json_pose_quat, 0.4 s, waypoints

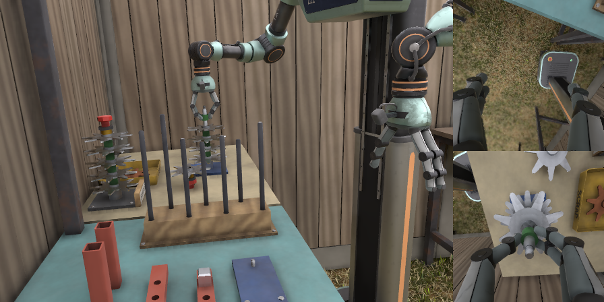R 369 -405 217, 0 0 -100, 96 -28 0, 16, tips 0 -18 145, 12 17 147, -12 15 146. L 203 363 188, 0 0 -100, 0 -100 0, 126, tips 0 75 145, 12 -74 147, -12 -74 147. Base. Camera 755 866 422, -33 -91 -25, -93 36 -5
{"right": {"position": [0.369, -0.405, 0.217], "rotation": [0.002, -0.799, -0.601, 0.000], "gripper": 0.016, "thumb": [0.000, -0.018, 0.145], "index": [0.012, 0.017, 0.147], "middle": [-0.012, 0.015, 0.146]}, "left": {"position": [0.203, 0.363, 0.188], "rotation": [0.002, 1.000, 0.001, -0.001], "gripper": 0.126, "thumb": [0.000, 0.075, 0.145], "index": [0.012, -0.074, 0.147], "middle": [-0.012, -0.074, 0.147]}, "base": [0.000, 0.000, 0.000]}

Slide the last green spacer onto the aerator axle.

{"right": {"position": [0.369, -0.406, 0.196], "rotation": [0.001, -0.799, -0.601, 0.000], "gripper": 0.001, "thumb": [0.000, 0.001, 0.136], "index": [0.012, -0.001, 0.139], "middle": [-0.012, 0.003, 0.142]}, "left": {"position": [0.203, 0.362, 0.188]}}
